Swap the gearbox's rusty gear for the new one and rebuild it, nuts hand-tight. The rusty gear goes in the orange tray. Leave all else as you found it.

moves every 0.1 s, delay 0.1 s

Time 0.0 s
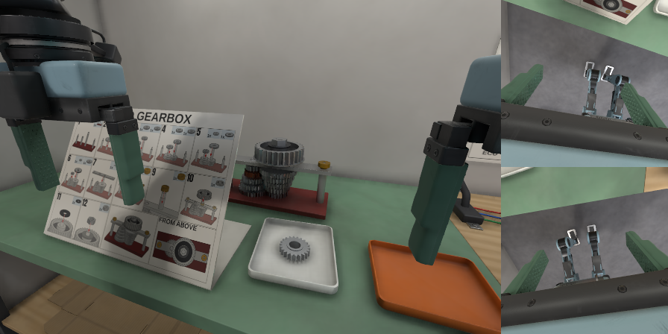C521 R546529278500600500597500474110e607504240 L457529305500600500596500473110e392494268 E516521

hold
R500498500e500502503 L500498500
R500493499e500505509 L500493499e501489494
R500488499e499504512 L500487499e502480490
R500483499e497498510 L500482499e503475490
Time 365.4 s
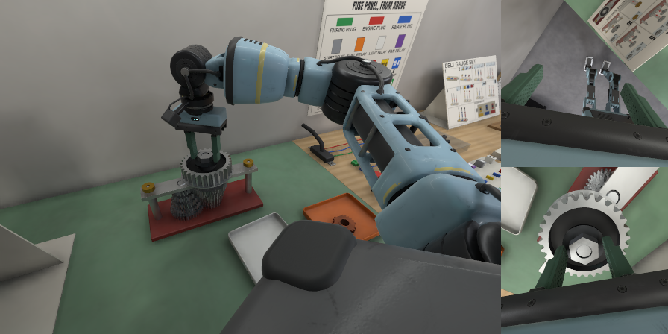C535 R472580370500600501400500494050e547533353 L399526222500600500559500581110e424483150 E446536

R500500500500447500500e501499501
R501500500500447500500
R501500500500447499500
R500500500500447499500
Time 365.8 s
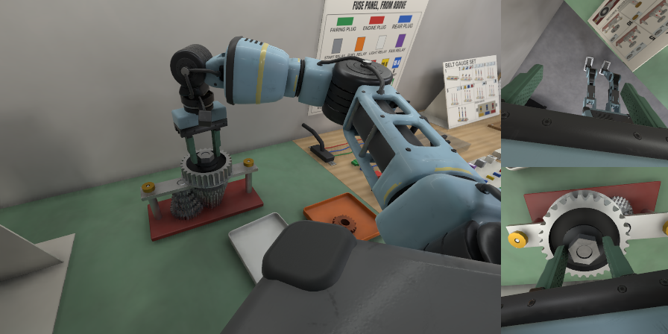C535 R472580370500600501428500431050e548534353 L399525222500600500559500581110e424483150 E446536

R499500500500447500500
R500500500500447500500e502499500
R500501500500448499500
R500500500500447499500
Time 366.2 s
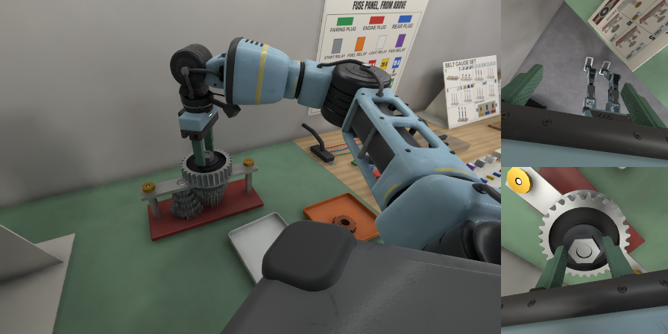C535 R472580370500600501510501401050e547534354 L399525222500600500559500581110e424483150 E446536

R500500500500447499500
R500500500500447500500
R500500500500447500500e502500500
R500500501500447499500
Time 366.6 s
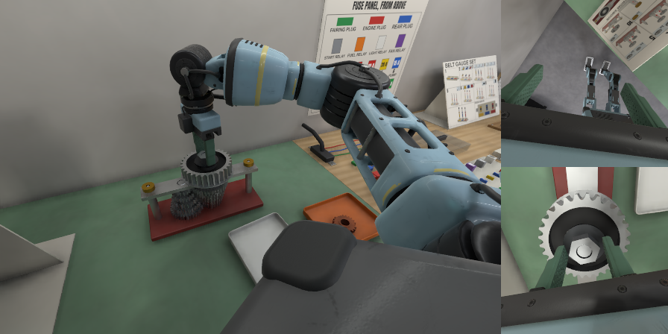C535 R472580370499600501572501431050e548535354 L399526222500600500559500581110e424483150 E446536

R500500501500447499500
R500500500500447499500
R500500500500448499500e499498500
R500500500500448499500
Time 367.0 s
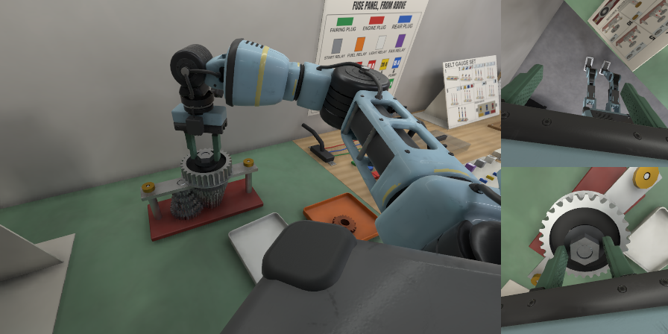C535 R472580370500600501599500514050e547535354 L399526222500600500559500581110e424483150 E446536

R500500500500448499500
R500500500500465500500
R500500500500487500500
hold
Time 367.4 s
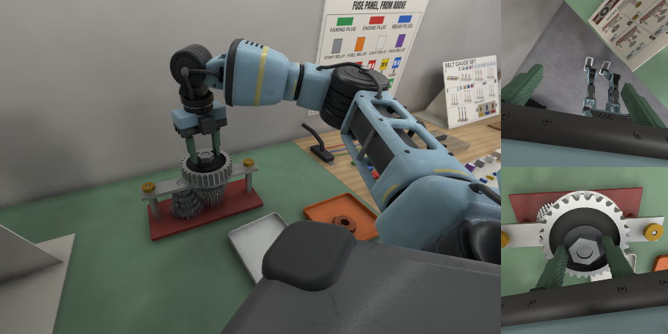C535 R472580370499600501579500561050e547536354 L399525222500600500559500581110e424483150 E446536

R500500500500500500460
R500500500500500500460
R500500500500500500460
R500500500500500500490
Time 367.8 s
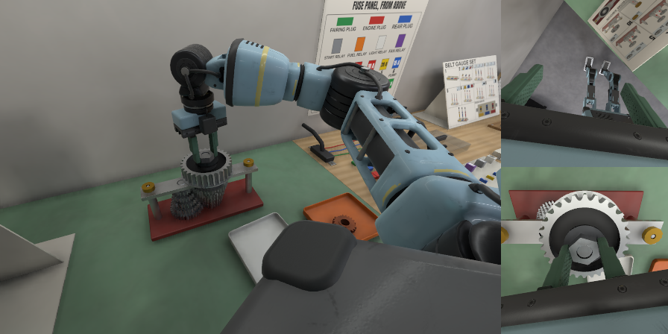C535 R472580370499600501579500561035e547536354 L399525222500600500559500581110e424483150 E446536

R500500500500502500490
R500500500500518500490
R500500500500539500500
R500500500500550501500e499497500
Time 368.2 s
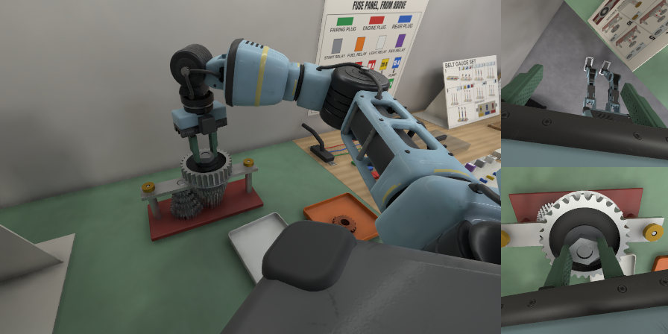C535 R472580370500600501593500536035e547536354 L399525222500600500559500581110e424483150 E446536

R500500500500553501500
R500500500500553501500
R500500500500553501500
R500500500500553502500e502497500
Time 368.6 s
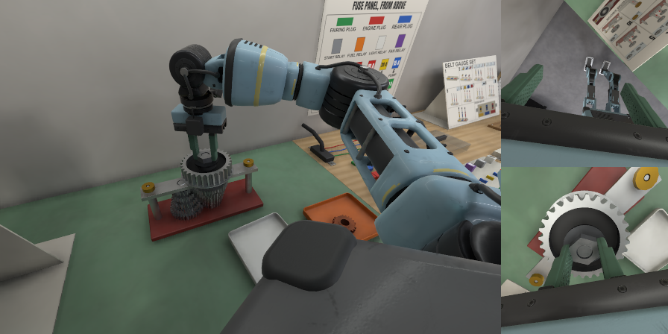C535 R472580370501600501591500458035e547536354 L399526222500600500559500581110e424483150 E446536

R500500500501553502500
R500500500501553502500
R500500500501553502500
R500500500501553501500
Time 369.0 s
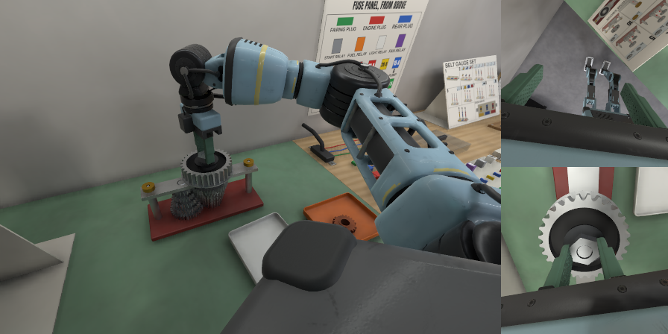C535 R472580370501600500542500409035e547535354 L399525222500600500559500581110e424483150 E446536

R500500500502553501500e501496500
R500500500502553501500
R500500500502553501500
R500500500502553501500
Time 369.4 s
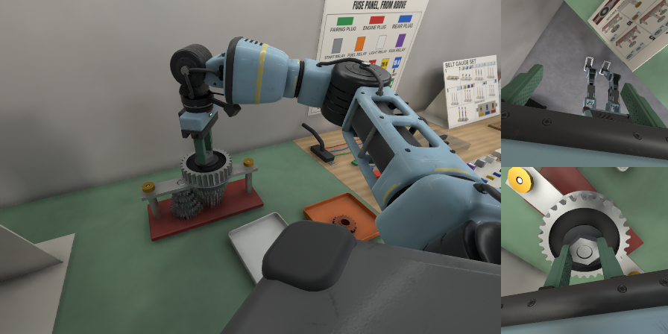C535 R472580370500600500463500407035e548534353 L399525222500600500559500581110e424483150 E446536

R500500500501553501500e502496500
R500500500501553500500
R500500500501553500500
R500500500501553501500
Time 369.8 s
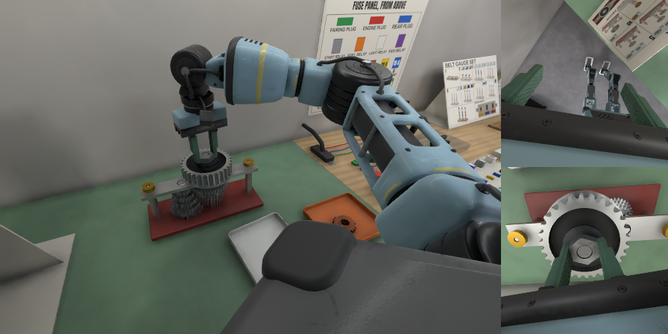C535 R472580370500600500408500462035e547533353 L399525222500600500559500581110e424483150 E446536

R500500500501553501500
R500500501501553500500e500497500
R500500501501553501500
R500500500501553501500
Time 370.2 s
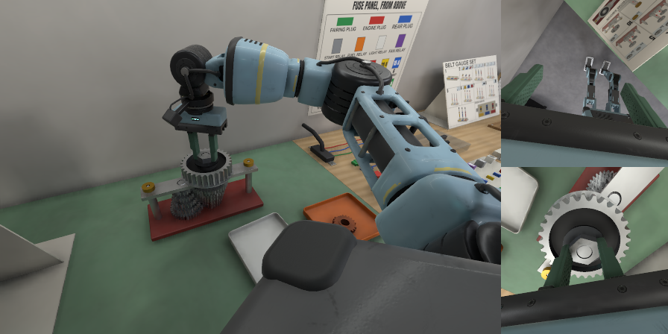C535 R472580370500600500413500549035e547533353 L399526222500600500559500581110e424483150 E446536

R500500500501554501500e501497500
R500500500501553501500
R500500500501551501500
R500500500501535501500
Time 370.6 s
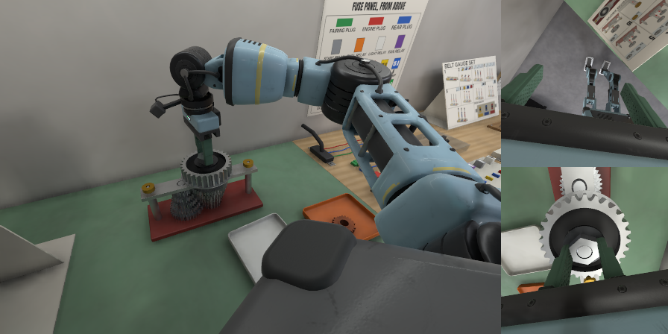C535 R471581370500600500474500597035e547533353 L398526222500600500559500581110e424483150 E446536

R500500500501514500500
hold
hold
R500500500501500500515
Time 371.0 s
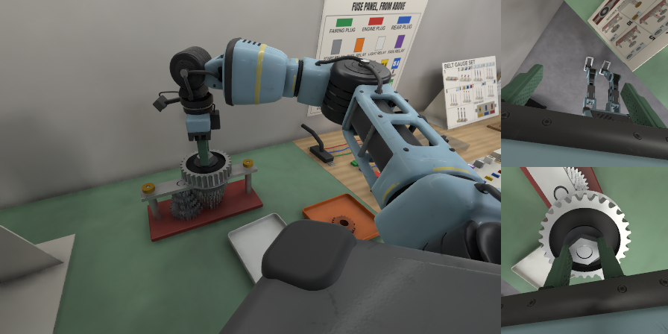C535 R471581370500600500487500599035e547533353 L398526222500600500559500581110e424483150 E446536

hold
hold
hold
R500500500501492500500
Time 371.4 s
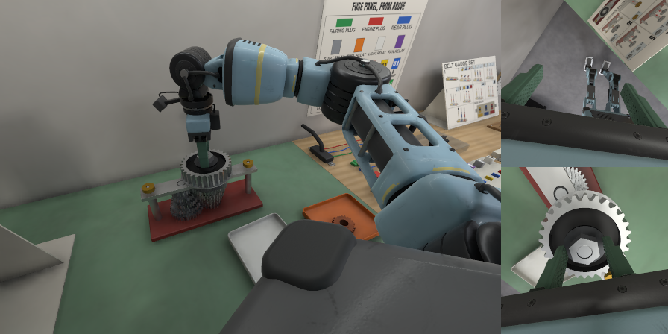C535 R471581371500600501485499599050e547533353 L398526222500600500559500581110e424483150 E446536

R500500500500471500500e501498500
R500500500500454500500
R500500500500448500500
R501501500500447499500
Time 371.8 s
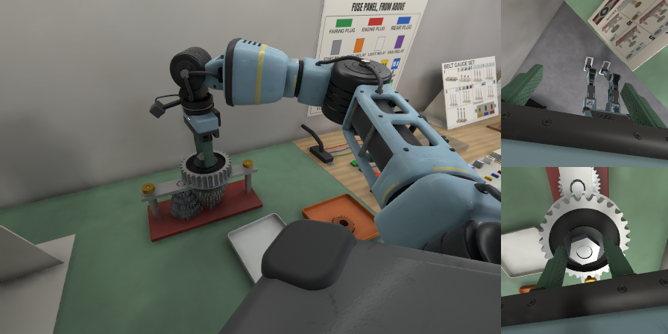C535 R471581371499600501434499575050e547533354 L398527222500600500559500581110e424483150 E446536

R500500501500447499500
R500500501500447499500e500499500
R500500500500447500500
R500499500500447500500
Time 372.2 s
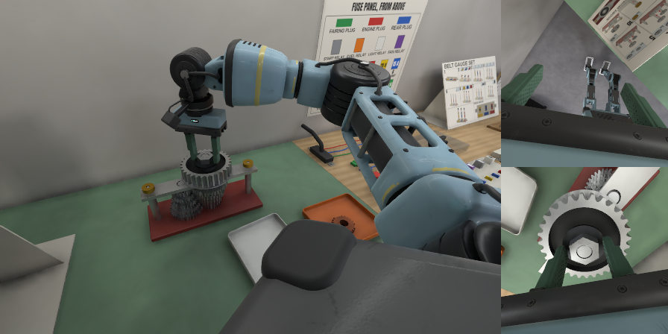C535 R472581371500600501400500494050e547534354 L398526222500600500559500581110e424483150 E446536

R500500500500447499500
R500500500500447499500
R500500500500447500500e501500500 Le500501500
R500500500500447500500
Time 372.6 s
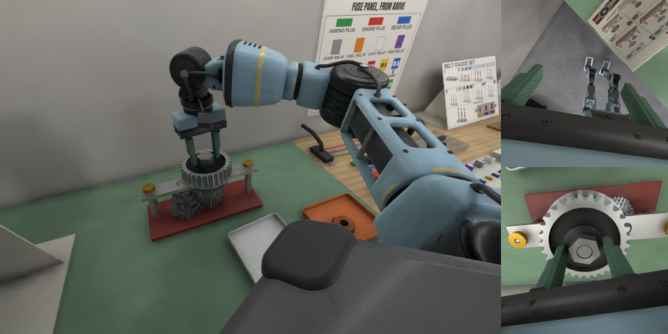C535 R472581371500600501435500424050e547534354 L398526222500600500559500581110e424483150 E446536

R500500500500447500500
R500500500500447499500
R500500500500447499500
R500500500500447500500e502498500
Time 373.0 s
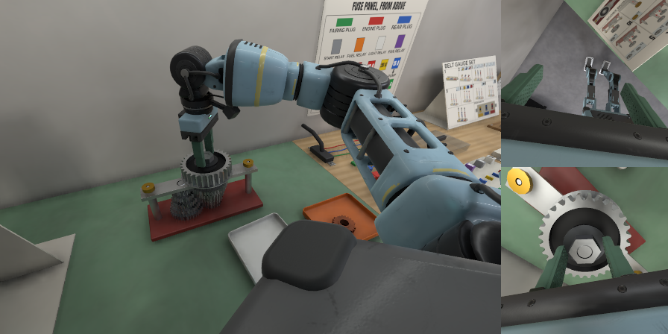C535 R472581370500600501501501400050e547535354 L398526222500600500559500581110e424483150 E446536

R500500500500448500500
R500499500500447499500
R500500500500447499500
R500501500500447499500
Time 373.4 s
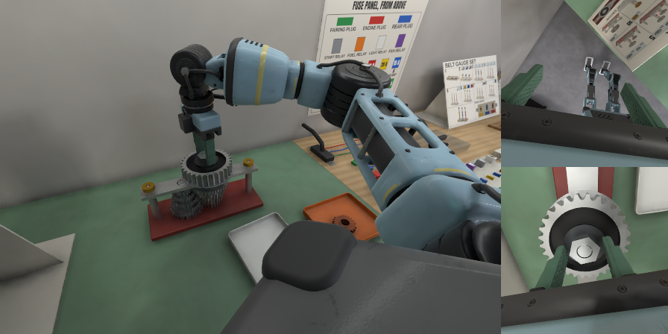C535 R472580370500600501579501438050e547535354 L399525222500600500559500581110e424483150 E446536

R500500500500447499500
R500500500500447499500e500500500
R500500500500447500500
R500500500500447500500
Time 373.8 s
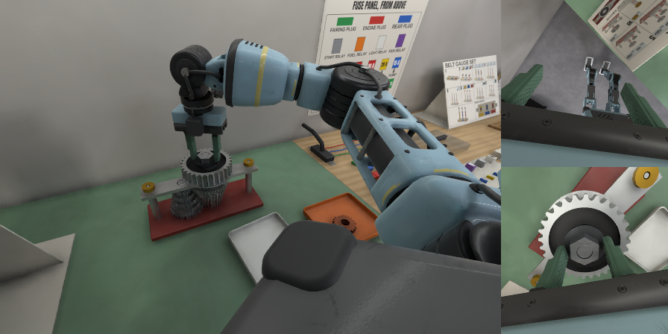C535 R472580370499600501599501514050e548536354 L399525222500600500559500581110e424483150 E446536

R501500500500447499500e500499500
R500500500500456499500
R499500500500476499500
R500501500
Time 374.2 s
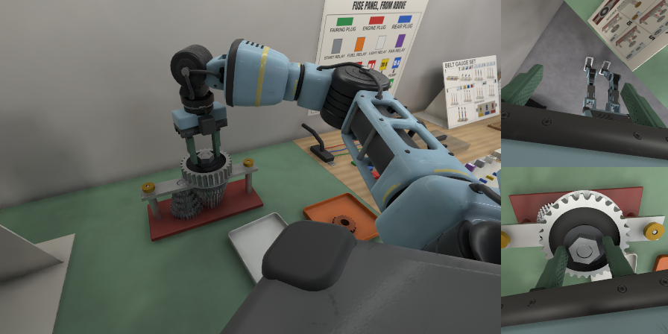C535 R472580370500600501579499561050e547536354 L399526222500600500559500581110e424483150 E446536

hold
R500499500500500500460
R500500500500500500460
R500500500500501500460
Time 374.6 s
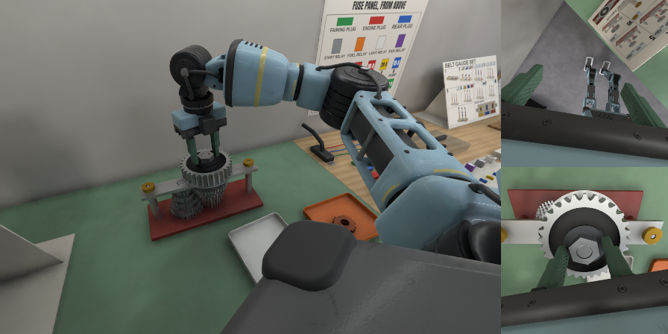C535 R472580370500600501579499561036e547536354 L399526222500600500559500581110e424483150 E446536

R500500500500501500490
R500500500500500500490
R500500500500500500490
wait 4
R500500500500522501500
R500500500500544501500
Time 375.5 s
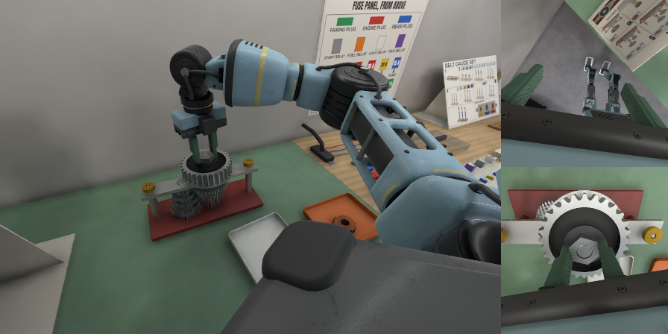C535 R472580370500600501582499558035e547536354 L399526222500600500559500581110e424483150 E446536

R500500500500551501500
R500500500500552501500e500498500
R500500500500552501500
R500500500501552502500
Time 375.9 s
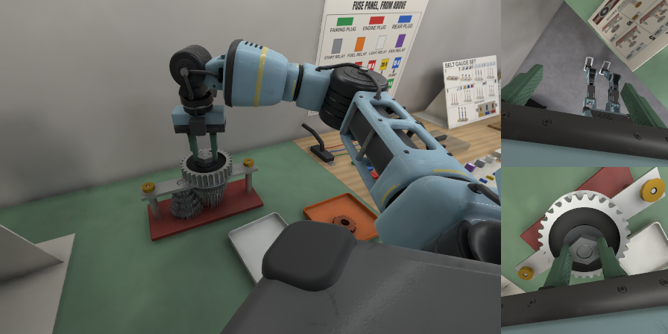C535 R472580370501600501599500484035e547535354 L399526222500600500559500581110e424483150 E446536

R500500500501552502500e502497500
R500500500501552502500
R500500500501552502500
R500500500501552502500
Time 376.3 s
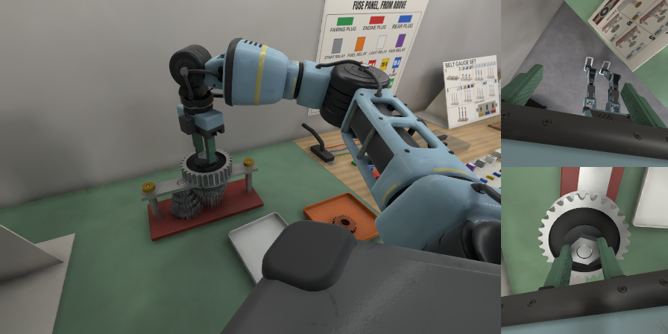C535 R472580370501600501558500419035e547535354 L399525222500600500559500581110e424483150 E446536

R500500500501552502500e502497500
R500500500501552501500
R500500500501552501500
R500500500502552501500
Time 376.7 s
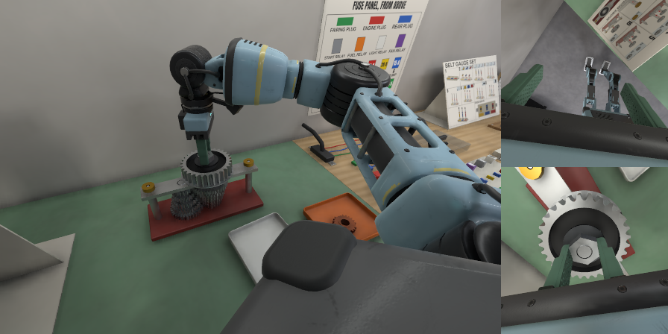C535 R472580370500600500473500404035e547534353 L399526222500600500559500581110e424483150 E446536

R500500500502552501500e502497500
R500500500502549501500
R500500500501537501500
R500500500501523501500
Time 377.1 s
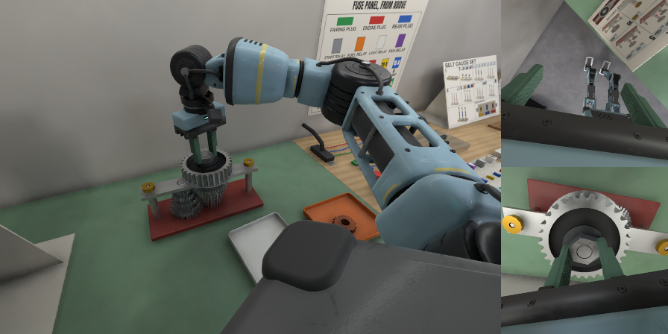C535 R472580370500600500418500443035e547534353 L399525222500600500559500581110e424483150 E446536

R500500500501517500500
R500500500501516500500
R500500500501516501500
R500500500501516500500
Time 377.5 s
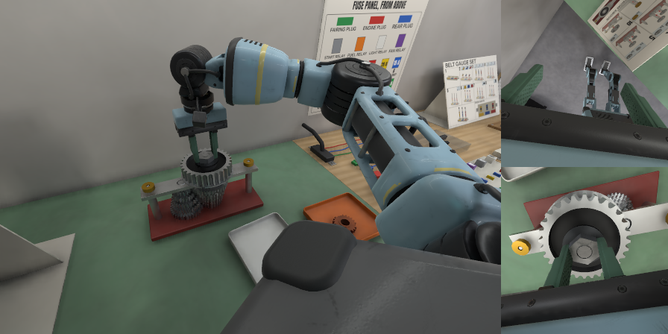C535 R472580370500600500407500462035e547534353 L399525222500600500559500581110e424483150 E446536

R500500500501516500500
R500500500501516500500
R500500500501516500500e501496500
R500500500501516500500
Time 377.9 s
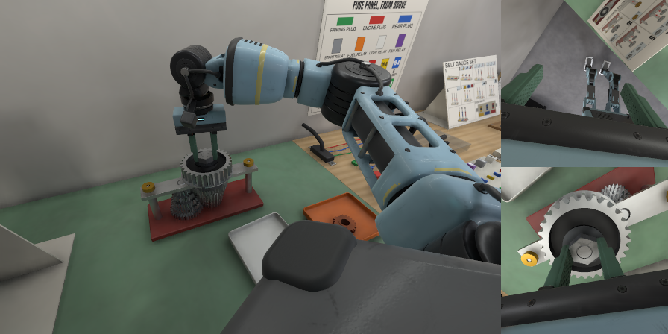C535 R472580370500600500401500488035e547533353 L399525222500600500559500581110e424483150 E446536

R500500500501512500500
R500500500501509500500
R500500500500499500500
hold
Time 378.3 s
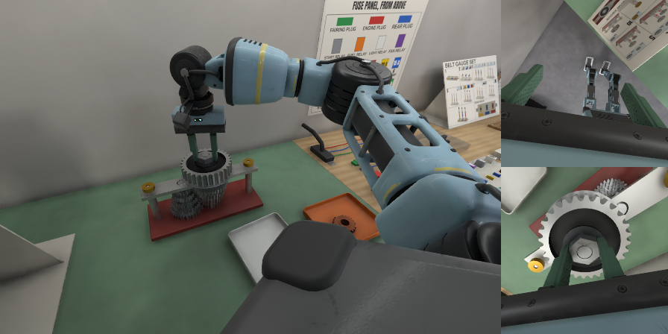C535 R472580370500600501400500495036e547533353 L399526222500600500559500581110e424483150 E446536

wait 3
R500500500500502500500
R500500500500504501500
hold
hold
